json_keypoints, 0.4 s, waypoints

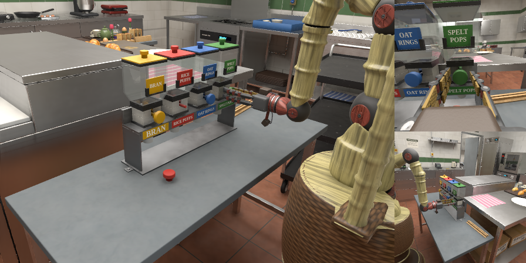R 576 -103 188, 100 6 -1, 6 -100 -1, 52. Base. Camera -149 815 566, 64 -64 -43, -70 -72 3
{"arm": {"points": [456.2, -110.6, 190.0, 573.8, -67.1, 188.8, 578.2, -139.4, 188.2]}, "base": [0.0, 0.0, 0.000]}

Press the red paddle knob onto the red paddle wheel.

{"arm": {"points": [405.6, -109.2, 190.9, 523.1, -65.7, 187.9, 527.6, -138.0, 187.3]}}
